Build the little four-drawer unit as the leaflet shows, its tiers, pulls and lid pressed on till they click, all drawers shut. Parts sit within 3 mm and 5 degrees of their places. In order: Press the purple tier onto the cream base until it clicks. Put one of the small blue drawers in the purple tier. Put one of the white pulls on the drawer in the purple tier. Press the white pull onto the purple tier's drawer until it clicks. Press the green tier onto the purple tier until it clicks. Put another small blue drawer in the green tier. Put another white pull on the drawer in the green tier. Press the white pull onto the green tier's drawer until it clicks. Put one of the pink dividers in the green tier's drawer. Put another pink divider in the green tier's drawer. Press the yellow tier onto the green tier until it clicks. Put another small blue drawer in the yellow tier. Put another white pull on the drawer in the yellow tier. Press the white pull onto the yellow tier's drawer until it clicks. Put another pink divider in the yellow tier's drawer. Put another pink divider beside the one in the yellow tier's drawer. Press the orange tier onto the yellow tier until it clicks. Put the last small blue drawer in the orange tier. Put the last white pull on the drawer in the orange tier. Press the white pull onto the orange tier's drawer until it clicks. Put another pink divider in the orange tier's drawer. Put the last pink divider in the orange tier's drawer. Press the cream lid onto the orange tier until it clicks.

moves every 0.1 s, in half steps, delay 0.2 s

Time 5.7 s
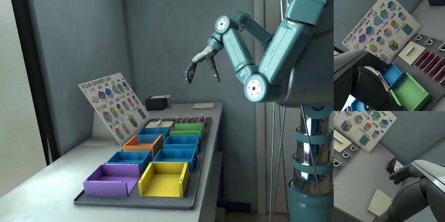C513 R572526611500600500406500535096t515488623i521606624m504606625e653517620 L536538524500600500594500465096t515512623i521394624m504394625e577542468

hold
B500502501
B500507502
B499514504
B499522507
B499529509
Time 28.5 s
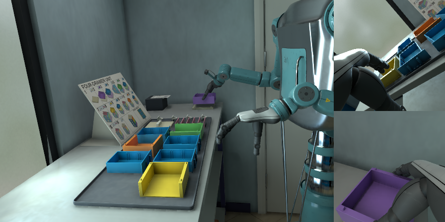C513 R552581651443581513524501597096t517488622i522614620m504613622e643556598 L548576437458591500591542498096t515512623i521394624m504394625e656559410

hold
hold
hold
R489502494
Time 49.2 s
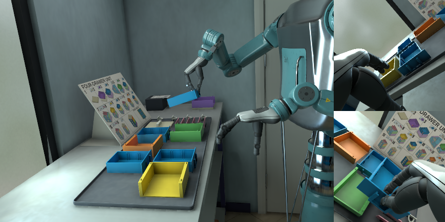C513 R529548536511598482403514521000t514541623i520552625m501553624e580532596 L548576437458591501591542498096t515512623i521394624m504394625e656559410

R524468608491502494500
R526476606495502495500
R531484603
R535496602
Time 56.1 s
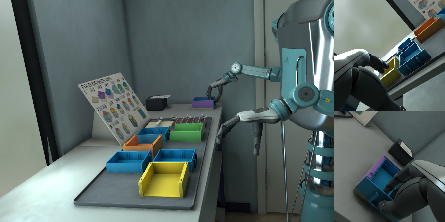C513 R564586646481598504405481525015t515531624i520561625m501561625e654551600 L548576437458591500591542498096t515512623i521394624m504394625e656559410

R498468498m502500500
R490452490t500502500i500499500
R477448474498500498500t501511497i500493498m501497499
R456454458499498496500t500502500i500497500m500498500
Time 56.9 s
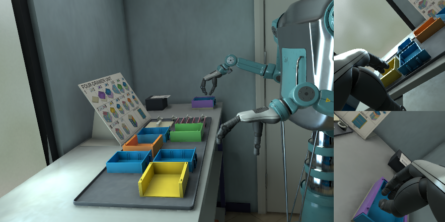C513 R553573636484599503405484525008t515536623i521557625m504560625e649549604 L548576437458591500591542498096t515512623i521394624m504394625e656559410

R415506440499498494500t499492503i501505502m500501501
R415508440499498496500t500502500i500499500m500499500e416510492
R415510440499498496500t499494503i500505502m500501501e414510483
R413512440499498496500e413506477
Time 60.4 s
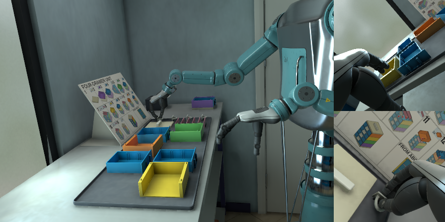C513 R483588588500600500402500520007t514536624i521558626m504559625e579542581 L548576437458591500591542498096t515512623i521394624m504394625e656559410

Rt500505500i500494500m500495500
Rt500504498i500496498m500499499
Rt501511496i499492497m500497498
R502502500500500498500t502518493i499488495m501495497
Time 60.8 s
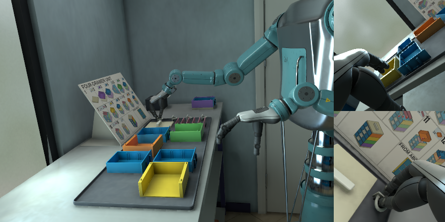C513 R483589588500600500402500520000t515539625i521554627m504554626e579542581 L548576437458591500591542498096t515512623i521394624m504394625e656559410

Rt502520492i499487494m501494497
R500498500
R500488500i499486494
R500476500
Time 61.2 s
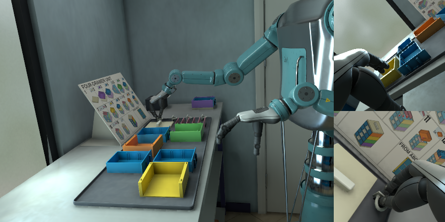C513 R483589588501600500402501520000t515541624i521554626m505554625e579542581 L548576437458591500591542498096t515512623i521394624m504394625e656559410

R500466500
R500462500
R500462500
R500464500
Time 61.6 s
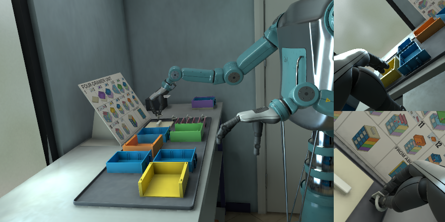C513 R483583588501600500402501520000t515541624i523553626m505555625e579541582 L548576437458591500591542498096t515512623i521394624m504394625e656559410

R500476500
hold
hold
hold
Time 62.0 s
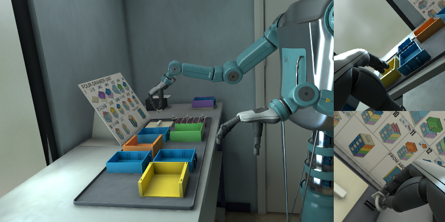C513 R483577588501600500402501520000t515541624i523553626m505555625e578540583 L548576437458591500591542498096t515512623i521394624m504394625e656559410

R522496513
R547492527500502500500
R573492541
R586490547500502500500
R591488553500502500500
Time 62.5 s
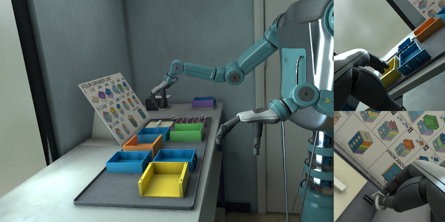C513 R488577591500600500402500520000t515541624i523553626m505555625e582543586 L548576437458591501591542498096t515512623i521394624m504394625e656559410

R590488555500504500500
R590488557
R590488557500504500500t503518493m500493497
R590488558
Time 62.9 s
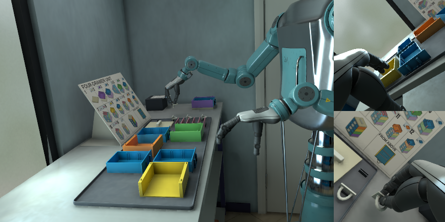C513 R506574602499600501403499522000t515541624i523553626m505555625e599549596 L548576437458591501591542498096t515512623i521394624m504394625e656559410

R590488558500502500500
R589486560500504500500
R589488560
R587490562500504498500
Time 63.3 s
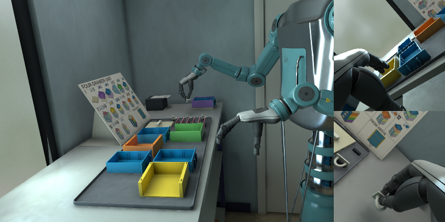C513 R525571614498600501403498524000t516541624i523553626m505555625e617550604 L548576437458591501591542498096t515512623i521394624m504394625e656559410

R587492562
R586496564500504500500e568500498
R584504563500504500500
R580514565500504500500
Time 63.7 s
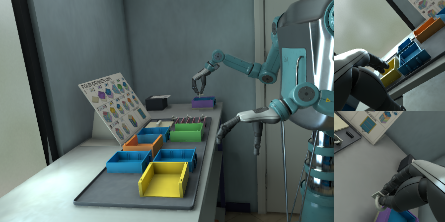C513 R544569627498600501404498527000t516541624i523553626m505555625e634548608 L548576437458591501591542498096t515512623i521394624m504394625e656559410

R572522563
R554530553
R535532536502502498500
R516520520
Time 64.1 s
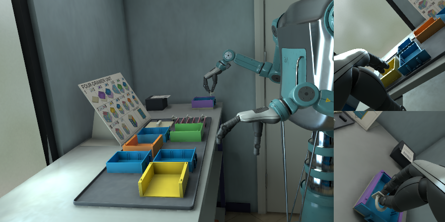C513 R561571641497600501404497529000t516541624i523553626m505555625e646548606 L548576437458591501591542498096t515512623i521394624m504394625e656559410

R507508508500502500500
hold
hold
hold
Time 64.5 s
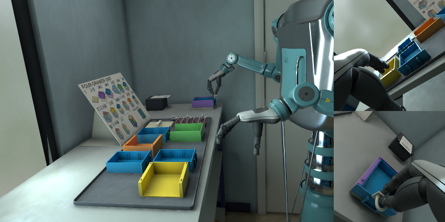C513 R566575646498600502405497530000t516541624i523553626m505555625e649549605 L548576437458591500591542498096t515512623i521394624m504394625e656559410

hold
R498498498
hold
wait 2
R498504500
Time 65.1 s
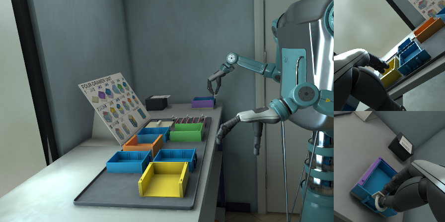C513 R566575646498600501405497530000t516541624i523553626m505555625e649549605 L548576437458591500591542498096t515512623i521394624m504394625e656559410

R498510502
R500512502502500500500t504519492m500493496
R500510502
R498508500
R498508502
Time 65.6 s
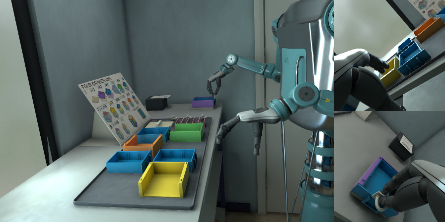C513 R565577646497600502405497530000t516541624i523553626m505555625e649549604 L548576437458591500591542498096t515512623i521394624m504394625e656559410

R498508502
R500508500
R500508500
R500508500
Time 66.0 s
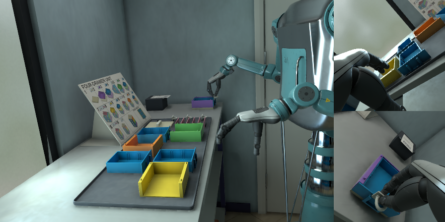C513 R565579646498600502405497530000t516541624i523553626m504554625e649550604 L548576437458591500591542498096t515512623i521394624m504394625e656559410

hold
hold
hold
Rt502510497i498493498m500496499
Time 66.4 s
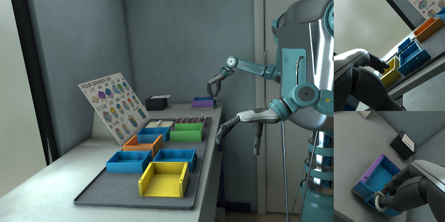C513 R565580646497600502405497530000t516541624i523553626m504554625e649550603 L548576437458591500591542498096t515512623i521394624m504394625e656559410

Rt500499500i500499500m500499500
Ri500501500m500501500
Rt500499499i501502499m500502499
Rt500499499i500502499m500503499
Rt500498500i500503500m500503500
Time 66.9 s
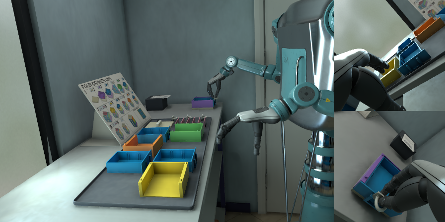C513 R565580646497600502405497530001t516539625i523554626m504555626e649550603 L548576437458591500591542498096t515512623i521394624m504394625e656559410

Rt500496500i500504500m500503500
Ri500503500m500501500
R500498500t500494500i500506500m500504500
R498492500500500498500t500490500i499510500m500509500
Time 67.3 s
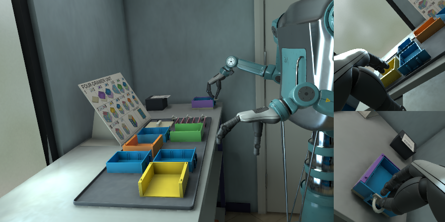C513 R565580646497600502405497530006t516537624i523557626m504558625e649550603 L548576437458591500591542498096t515512623i521394624m504394625e656559410

R494492499499500496500t499485500i499514500m500515500
R490496500496498491500t499482500i499517500m500518500
R486502499494498489500t500484500i499515500m500515500
R486504499495498487500t500490500
